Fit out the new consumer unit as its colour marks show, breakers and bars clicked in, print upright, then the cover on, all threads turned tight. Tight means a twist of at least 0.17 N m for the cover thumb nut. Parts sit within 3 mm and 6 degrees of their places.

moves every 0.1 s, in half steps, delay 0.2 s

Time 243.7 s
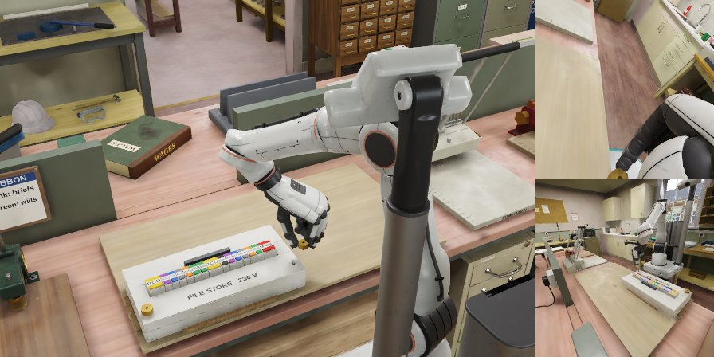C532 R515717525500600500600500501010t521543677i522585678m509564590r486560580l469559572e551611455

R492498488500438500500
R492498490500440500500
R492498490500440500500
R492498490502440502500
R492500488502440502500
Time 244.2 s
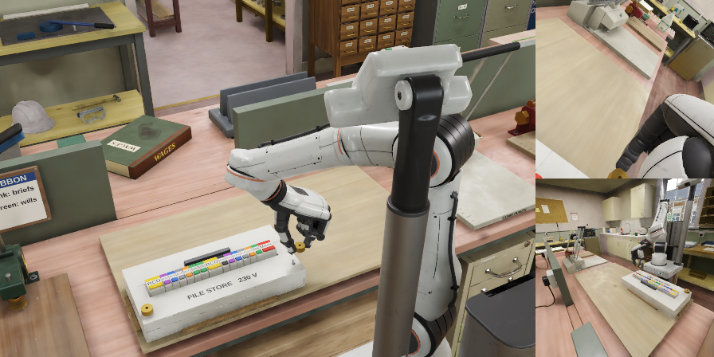C532 R513717523501600500583500556010t521543677i522585678m509564590r486560580l469559572e563610444

R494500489500442502500
R494500491500442500500
R495500493500450502500
R497500493502464502500
R499500496502478502500
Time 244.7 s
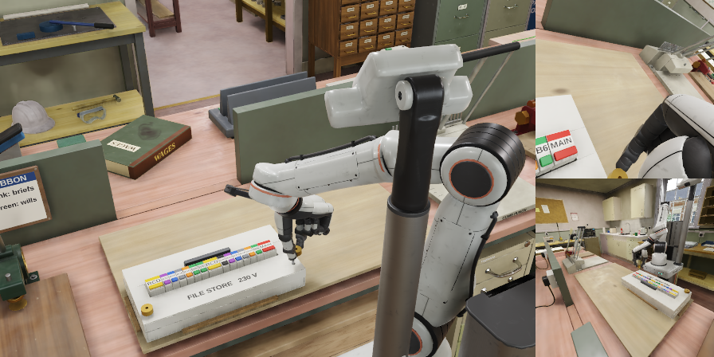C532 R511717520501600500545500589010t521543677i522585678m509564590r486560580l469559572e576611435

R500500498500492502500
hold
hold
hold
hold
R500498502
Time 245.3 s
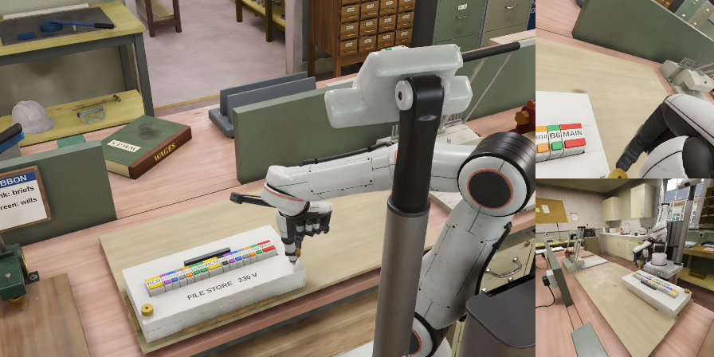C532 R510717519500600500532500595010t521543677i522585678m509564590r486560580l469559572e581613431

hold
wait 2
R498506510502500500500
R494514517
R495516513502500500500
R499514506
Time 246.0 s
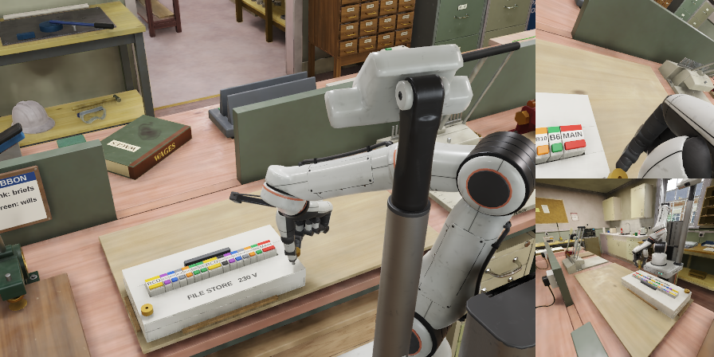C532 R509718521500600501532500595010t521543677i522585678m509564590r486560580l469559572e579612432

R502514500
R502514500
R500512500
R500512498
R502512498
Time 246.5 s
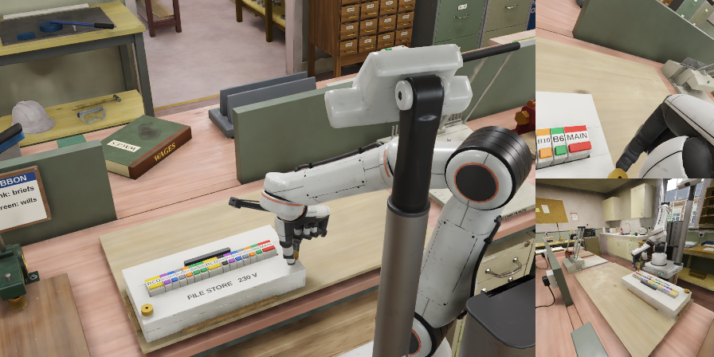C532 R509722522499600501532499595010t521543677i522585678m509564590r486560580l469559572e577612433

R502510500500502500500
R502504500500516500500
R502502500500530500500
R502502500500536500500
R502502500500540500500
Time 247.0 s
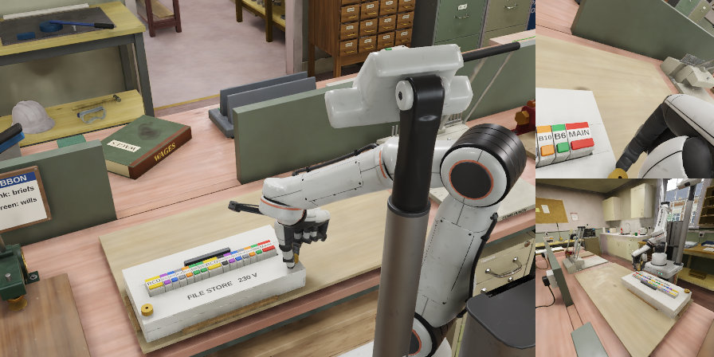C532 R509724522499600501539499592010t521543677i522585678m509564590r486560580l469559572e574611436

R502502500500540500500
R502502500500538500500
R502502500498538500500
R502502500498536500500
R502496500498524500500
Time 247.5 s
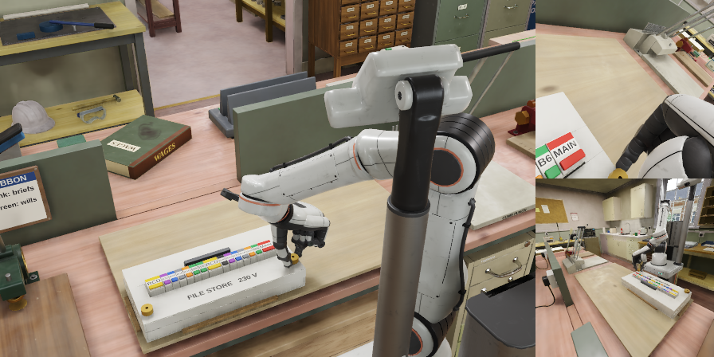C532 R509724522499600502569499572010t521543677i522585678m509564590r486560580l469559572e564610443

R502492500t503513496m500500499r500501499
hold
R502494500
hold
hold
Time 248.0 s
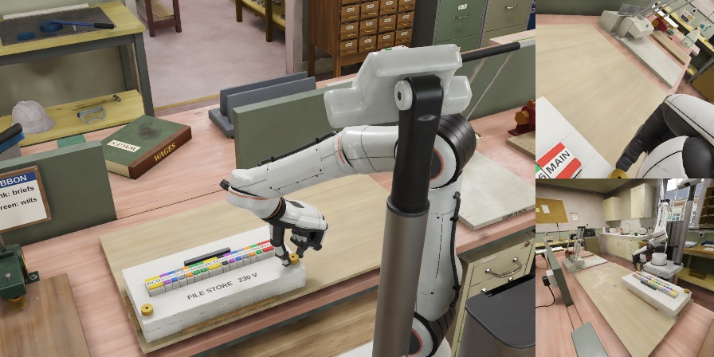C532 R509724522499600501579500562010t522543676i522585678m509564589r486561580l469559572e561610445

R500498500t501507498i500494498
R498500500498500500500t500501500i500501500
Rt500499500
R500500500t500498500i500501500
Rt500497500i500501500
Rt501497500i500502500
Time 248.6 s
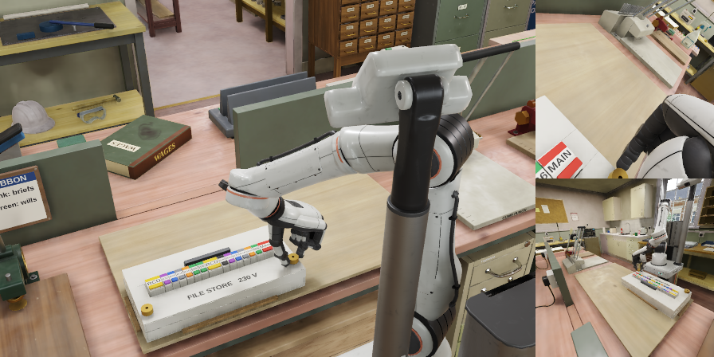C532 R509724522500600500579500562012t521542676i522588679m509564589r486561579l469559572e560610446

Rt500492500i499511499m500499506r500498505l500498504
Rt500489500i499514499
Rt499493500i499511499m499499511r500497510l501497508
Rt500498500l501499505
R500500498m499500508r500500505l501500505
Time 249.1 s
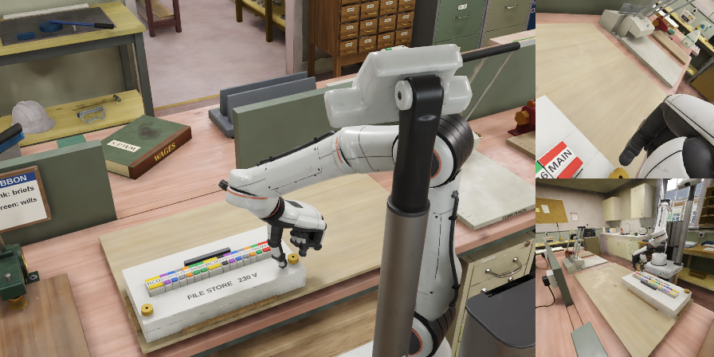C532 R509724522500600500579500562029t521531676i521601678m509562596r486558585l469557577e560610446

R492498490i500499500m500499505r500500503l500500502
R482498480m500500503r500500503l500500502
R487498473m500500502l500500502
R500500469m500501502r500499502
R499500465i500497500l501499502
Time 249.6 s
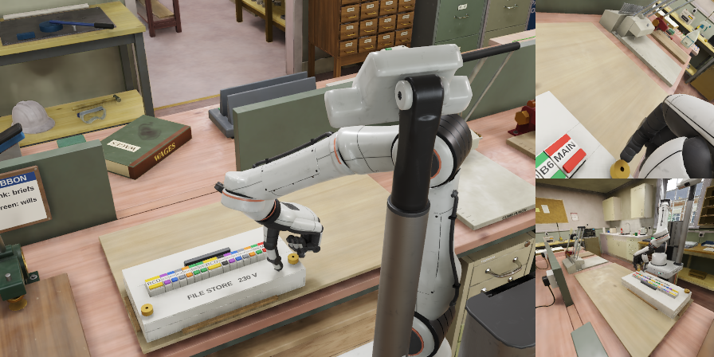C532 R506724518500600501579500562029t521532676i521604678m509561604r486558592l469556582e560610446

R486500467i500495500r500500501
R473500474
R464500486i501493499
R460500504
R463500521i502494499
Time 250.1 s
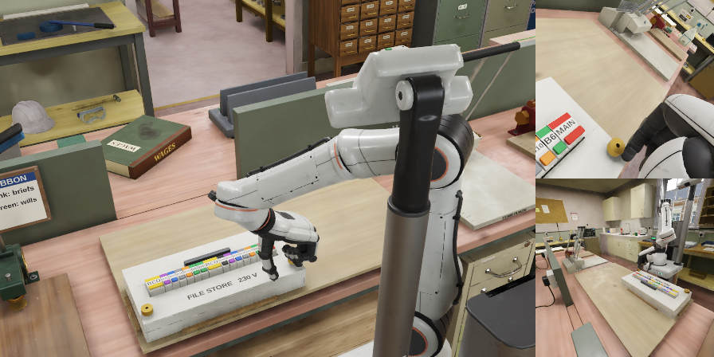C532 R502724510500600501579499561029t521532676i520603678m509562605r486557594l470556584e559610446

R481500535i501498500
R498500540i500500501
R515500536i499503501
R527500526i499504501
R536500514i499506501
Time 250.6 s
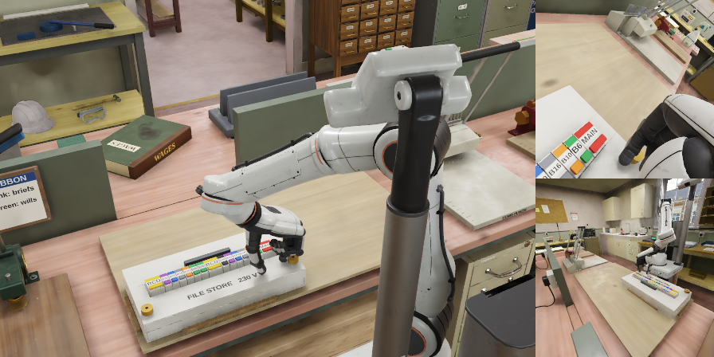C532 R497724518500600500579500562025t521532676i522595678m509562605r486557594l470556584e553611449

R541500500i498507500
R540500484i498507500
R530500472i498502500
R513500466
R499500463i499498500
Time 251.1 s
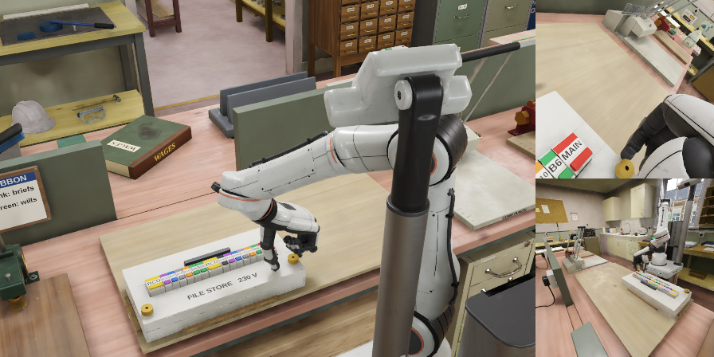C532 R506724518499600500578500562030t521532676i521605678m509562606r486557594l470556584e560610446

R486500467i499496499
R477500475i500495499
R466500489i501494499
R461498502
R465498521i501495500
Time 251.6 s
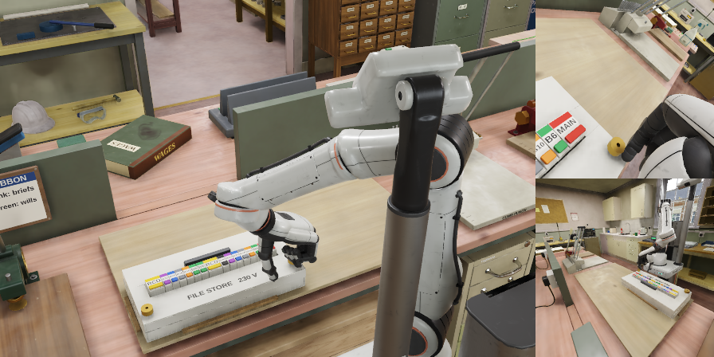C532 R502725510500600501579500562029t521532676i520603678m509562605r486557594l470556584e559610446

R478500536
R500502541
R515500538i500502500
R527500526
R538500516i499507501
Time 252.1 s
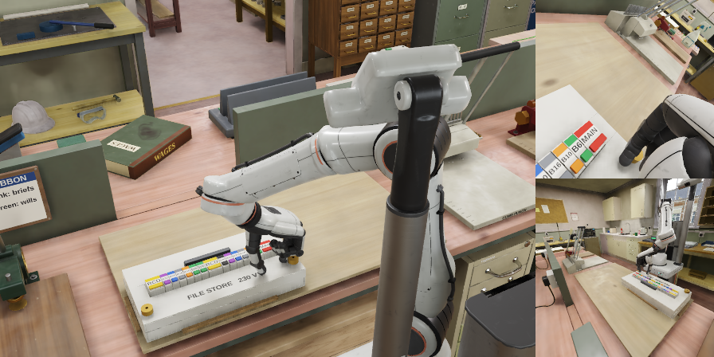C532 R497724518500600500579500562025t521532676i522594677m509562605r486557594l470556584e553611449

R541500500i499508501
R543500489i498509501
R538500492i498504500
R531500508i498501500
R520500512i500499500
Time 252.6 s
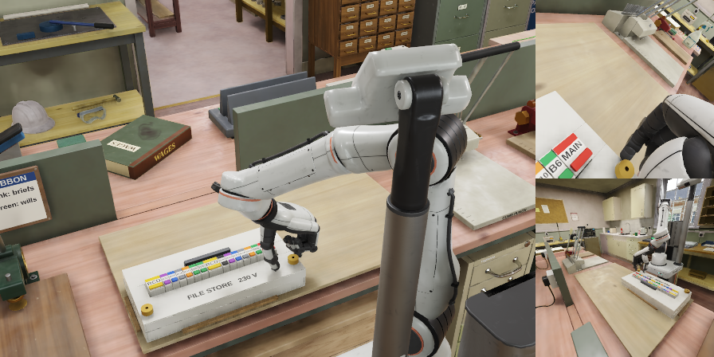C532 R506725520499600500578500562029t521532676i521604678m509562606r486557594l470556584e560610446

Ri500497500
hold
R502498500
R500498500
R489500494
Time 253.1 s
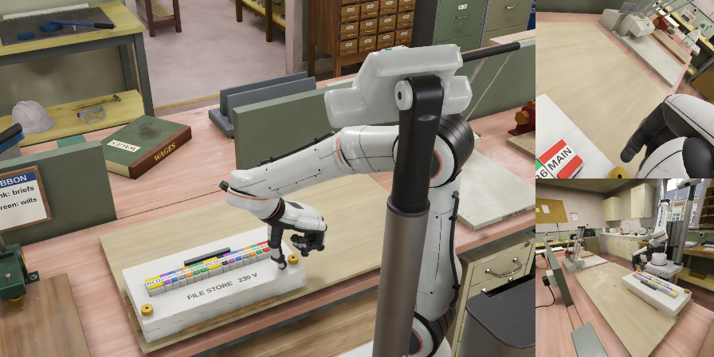C532 R509725521500600500579500562029t521532676i521602678m509562605r486557594l470556584e560610446

R479500483502500500500
R487500475i500499500
R500498469
R499500465
R488500467i500494499
